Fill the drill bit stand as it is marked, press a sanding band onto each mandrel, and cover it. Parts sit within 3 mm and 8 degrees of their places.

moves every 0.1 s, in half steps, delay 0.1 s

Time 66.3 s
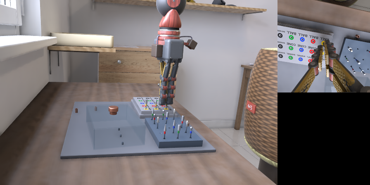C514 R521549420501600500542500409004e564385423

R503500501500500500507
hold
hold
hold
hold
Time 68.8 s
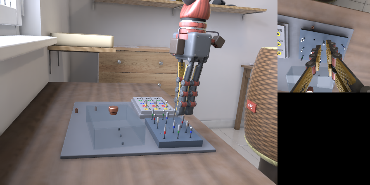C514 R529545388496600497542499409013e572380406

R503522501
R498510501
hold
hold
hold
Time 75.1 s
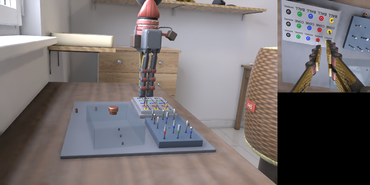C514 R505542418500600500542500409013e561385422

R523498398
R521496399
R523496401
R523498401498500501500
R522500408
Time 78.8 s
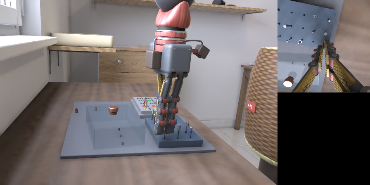C514 R516550369499600499542500409004e564390394

R502426520
R498438552
R496464588
R495486605501500497500
R495494610
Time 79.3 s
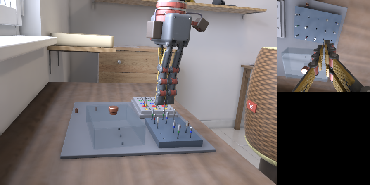C514 R515536380499600499542499409004e571380403

R495498610
R497498609
R497498609
R496502607
R495516598
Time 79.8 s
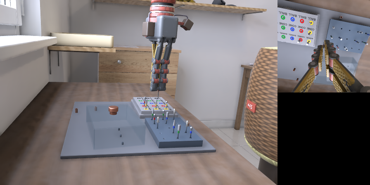C514 R513535409499600499542499409004e570378419

R498530583
R499538549
R501540521
R505526504502500499500
hold
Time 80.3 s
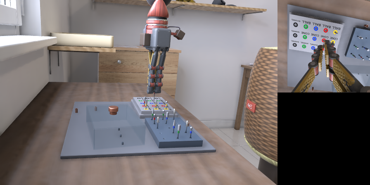C514 R511543427500600499542499409004e564383428

hold
R501496502
hold
hold
R501498502
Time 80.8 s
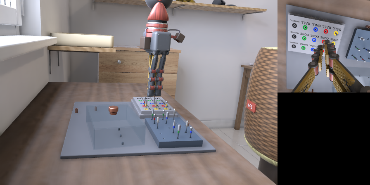C514 R512544426500600500542500409004e563384428

R501498502
R501498502
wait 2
R501502502
R502506499
R502510499
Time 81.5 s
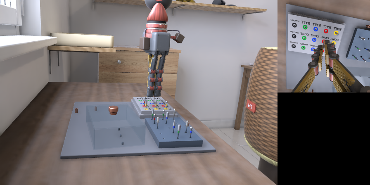C514 R511545426500600500542500409004e563385428

R503512501
R504516502
R504518502
R501510502
hold
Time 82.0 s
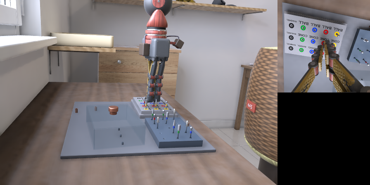C514 R511550426500600500542500409004e560388427

hold
R501498502500500500510
R501498502500500500507
hold
hold
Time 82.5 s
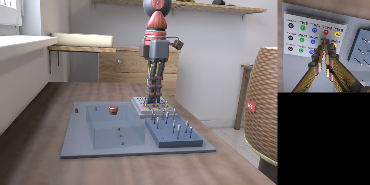C514 R511550426501600500542500409004e560388427

R503498501
hold
hold
hold
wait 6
R504476502
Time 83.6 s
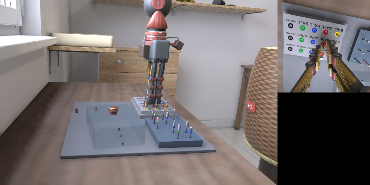C514 R511550426501600500542500409013e560388427

R502456496
R500454465502500499500
R499468428505500497500
R494482404507500496500
R495494394506500494500
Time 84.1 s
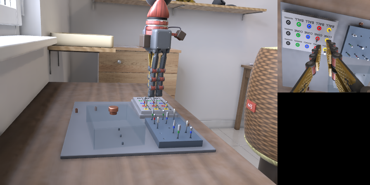C514 R511542418501600502542501409013e564383422

R496500400506500494500
R496500411504500495500
R500508433
R501516458
R501512483
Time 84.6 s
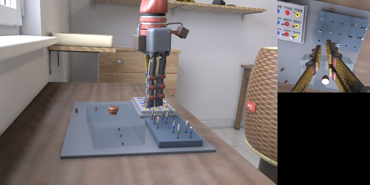C514 R510543393505600507542504409013e562387406

hold
hold
R503496501500500500500
R503498501
hold
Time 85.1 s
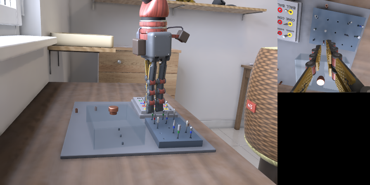C514 R510545390506600507542504409013e562388404

hold
hold
R502512503498500501500
R503524505498500504500
R505522504
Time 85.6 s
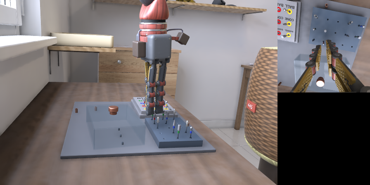C514 R510547390505600506542504409013e561389404

R502510503
R501502502498500501500
hold
hold
R503496501500500500487
hold
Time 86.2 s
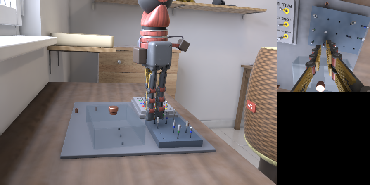C514 R510550391504600505542503409013e560391404

R501498502
hold
hold
hold
hold
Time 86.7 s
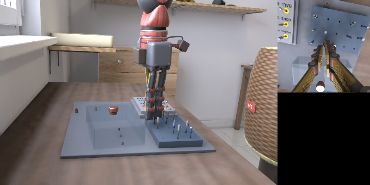C514 R510550391504600505542503409005e559391404

hold
hold
hold
hold
hold
R503482501
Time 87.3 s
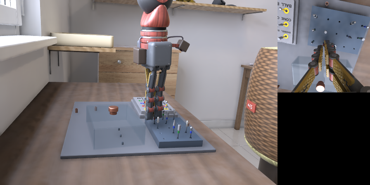C514 R510550391504600505542503409004e559391404

R501464502
R502444503
R505432513
R513440541498500501500
R519458572497500502500
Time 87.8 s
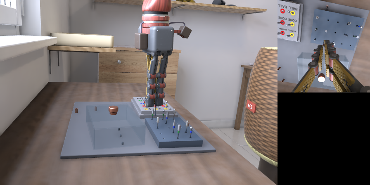C514 R510540392504600505542503409004e565384406

R523480591497500502500
R526492594497500502500
R527500593497500502500
R525502590498500504500
R522516580499500503500
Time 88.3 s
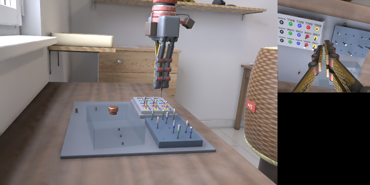C514 R516535414501600501542500409004e571377421

R520532565
R512540537500500500500
R504536511
R503520501
hold
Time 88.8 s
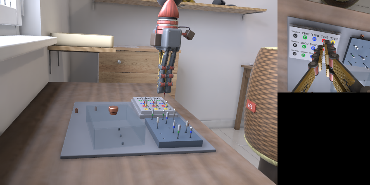C514 R519543428500600499542499409004e568381428

hold
hold
R501502502502500499500
R499508503
R501512502502500499500
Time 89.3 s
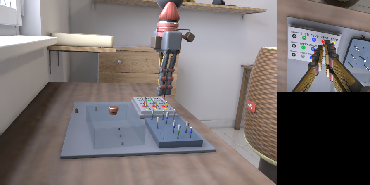C514 R520544428500600500542500409004e567382428

R501512502
R503514501
R503518501
hold
R501502502
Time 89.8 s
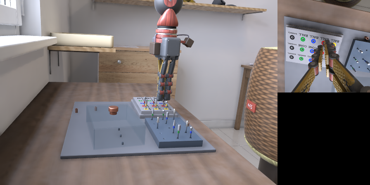C514 R519549428501600501542501409004e564385428

hold
hold
R504498502500500500510
R504498502500500500507
hold
hold
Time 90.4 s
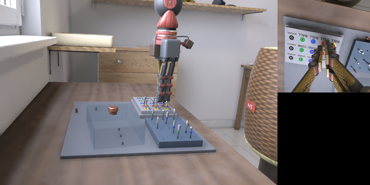C514 R519549428501600501542501409004e564385428

hold
hold
hold
hold
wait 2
R501478502
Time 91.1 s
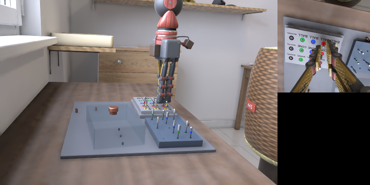C514 R519549428501600501542501409013e564385428

R500462496
R501460467499500503500
R502470433498500504500
R499480408498500504500
R500492398498500504500
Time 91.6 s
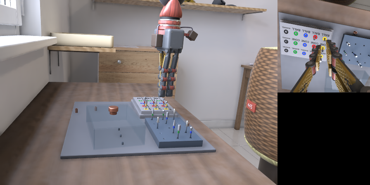C514 R519542418499600500542501409013e569380424

R502500401497500506500
R504504412495500508500
R502510433
R502514460
R500510481
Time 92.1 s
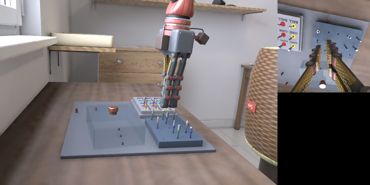C514 R520543395494600499542502409013e571381410

hold
hold
hold
R501512502
R499526503497500499500
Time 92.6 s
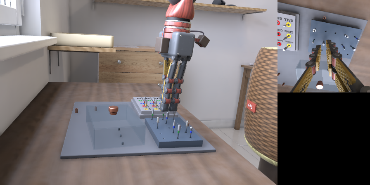C514 R520545393494600498542501409013e570382409

R501522502
R501510502500500500487
R501502502
hold
hold
